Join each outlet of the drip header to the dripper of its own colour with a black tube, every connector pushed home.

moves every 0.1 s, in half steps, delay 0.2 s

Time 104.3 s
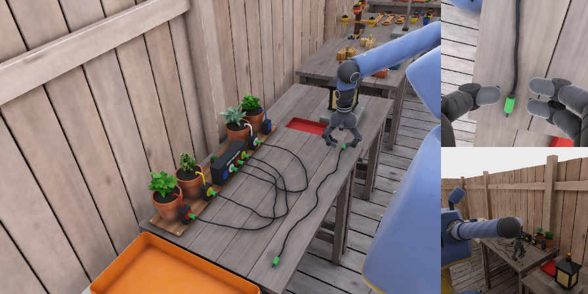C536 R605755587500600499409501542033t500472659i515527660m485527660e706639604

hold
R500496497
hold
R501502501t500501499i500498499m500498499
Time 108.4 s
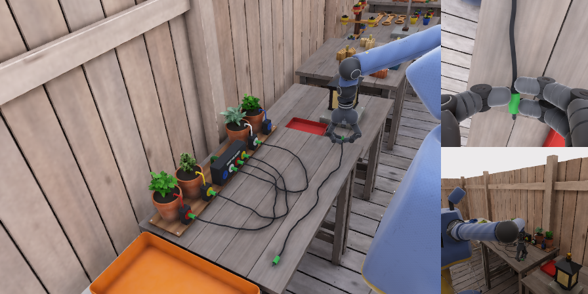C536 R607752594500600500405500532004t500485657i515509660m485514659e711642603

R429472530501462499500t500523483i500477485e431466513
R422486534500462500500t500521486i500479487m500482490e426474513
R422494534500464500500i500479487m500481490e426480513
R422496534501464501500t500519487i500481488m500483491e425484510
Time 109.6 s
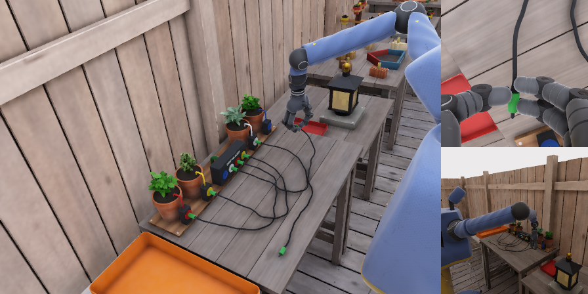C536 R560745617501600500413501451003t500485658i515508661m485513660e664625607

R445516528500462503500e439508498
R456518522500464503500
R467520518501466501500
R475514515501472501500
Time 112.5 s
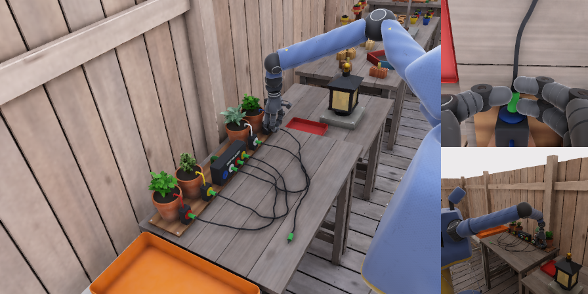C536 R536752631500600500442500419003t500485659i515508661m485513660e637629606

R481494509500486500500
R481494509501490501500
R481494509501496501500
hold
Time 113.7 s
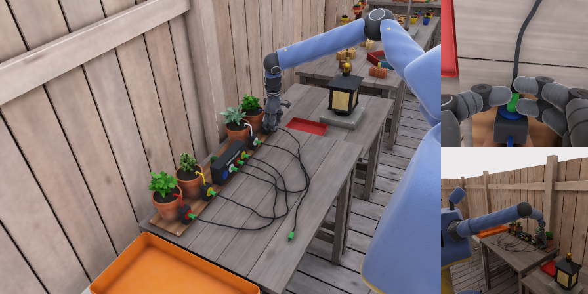C536 R536752632499600501447500415003t500485659i515508661m485513660e637629606

R501496496t500525482i500478485m500480487
R499496499t500511491i500494493m500493494
Rt500494499i500512498m500508498
Rt500487500i500518499m500514500
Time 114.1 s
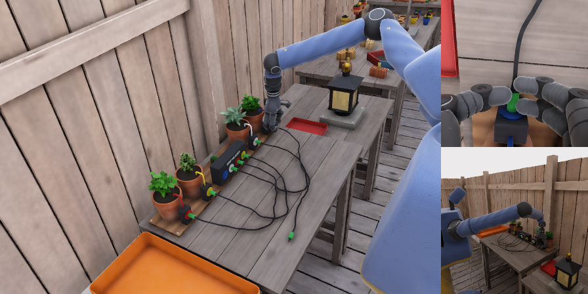C536 R536752632499600501447500415003t500485659i515508661m485513660e637628606

Rt500485501i500518499m500515501
Rt500489501i500512500m500510501
Rt500497500i500504500m500503500
hold
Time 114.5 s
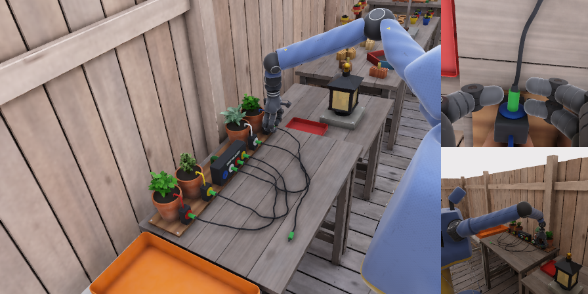C536 R536751632499600501448500415030t500473659i515525660m485525660e637628605

R503486494
R502472491
R506460479
R507454460500498500500
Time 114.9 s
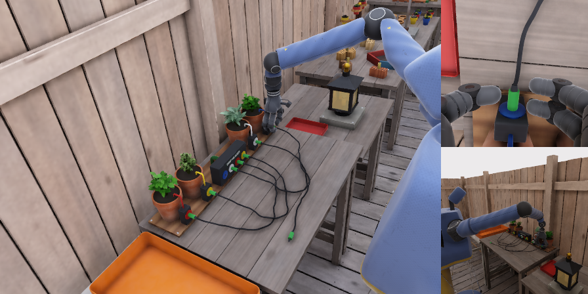C536 R536750632499600501448500415033t500472659i515527660m485527660e637628605

R506460435500490500500
R503472411499480499500e505476491
R501484395499472499500e500478492
R499492388499468499500e495484493
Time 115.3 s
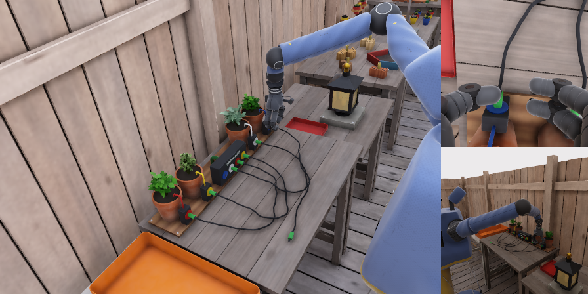C536 R537742621499600501452500412033t500472659i515527660m485527660e641623604

R502498385500466500500e493488493
R501498384500464500500
R501498384499464499500
R499498385499464499500
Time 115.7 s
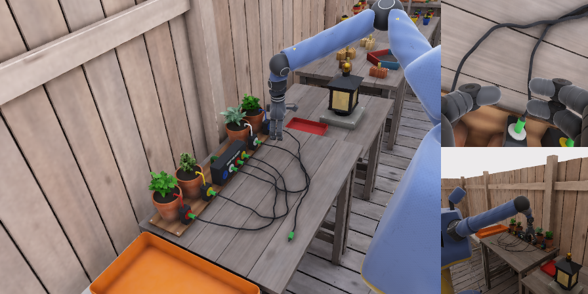C536 R538741598499600501474501403033t500472659i515527660m485527660e641618602

R501498384499464499500e474488490
R501498384497464500500e470484486
R499498385497464500500
R501498384499464499500
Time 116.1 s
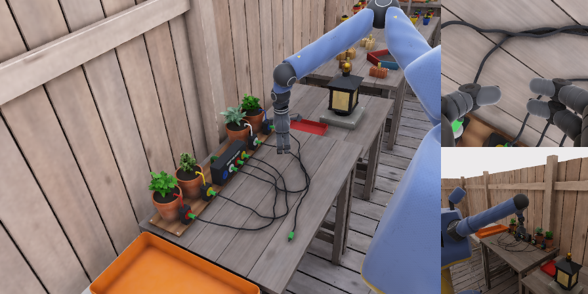C536 R538741574500600502501502400033t500472659i515527660m485527660e636615600

R501498387499464499500
R499498385497464500500e454486479
R499496383497464500500e447486475
R501496384499464499500e442488474
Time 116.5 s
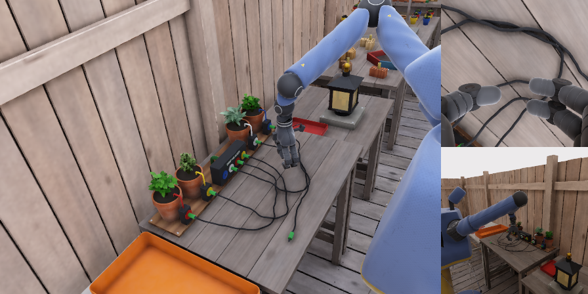C536 R538741547499600501531501405033t500472659i515527660m485527660e624610594

R501498384499464499500e439492471
R499498385499464499500e435492467
R499498385497464500500e435488462
R501500384497464500500e432490459
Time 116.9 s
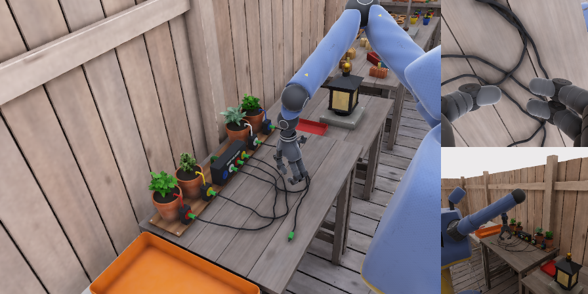C536 R538741525500600501552501415033t500472659i515527660m485527660e614607589

R498504384499464499500
R495512387499464499500
R493528398500464500500
R490544410499464501500
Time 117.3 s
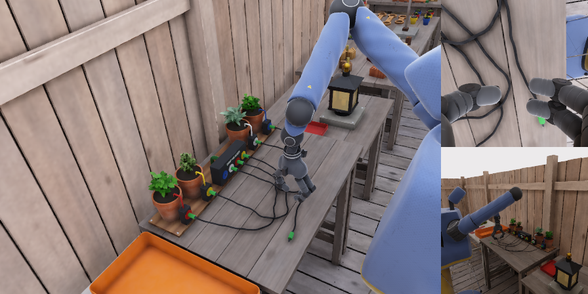C536 R538742501500600501573500432033t500472659i515527660m485527660e597604578

R489552433497466500500e429534465
R489550452497468500500
R490540469499474501500
R493530478500482500500
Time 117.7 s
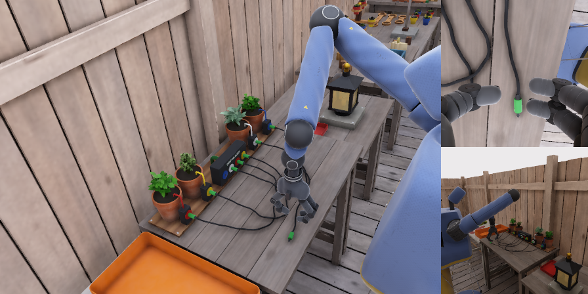C536 R536752484500600501588500453033t500472659i515527660m485527660e578609567

R494516489500492500500
hold
hold
hold
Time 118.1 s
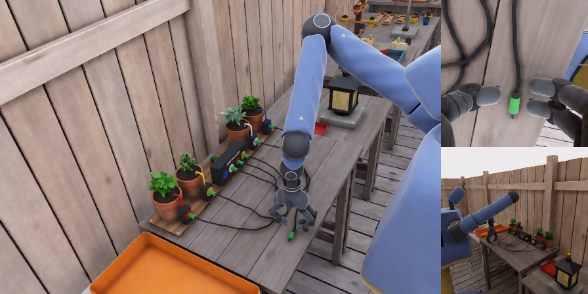C536 R534758481500600500593500463033t500472659i515527660m485527660e571613564

hold
R497508489500496500500t500503500
R494518480500494500500t500505498i500498499m500498499
R492524476500494500500t500502500i500497500m500497500
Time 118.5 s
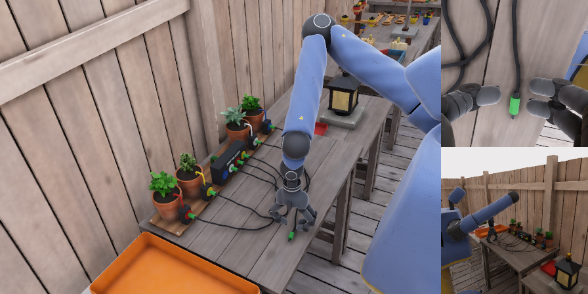C536 R534758481500600500593500463033t500472659i515527660m485527660e571614564

R492524476501496501500t500504498i500497499m500497499
R494522480t500508497i500494498m500494498
R497518486500498500500t500512494i500491496m500491496
R498510493t500496502i500501501m500501501
